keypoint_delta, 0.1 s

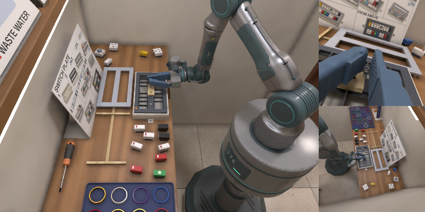R -17 793 839, -98 18 -2, -2 0 100, 8. Base. Camera 1731, 3 76 65, 100 -4 0

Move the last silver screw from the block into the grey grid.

R501503531499499504499499495 B500500500
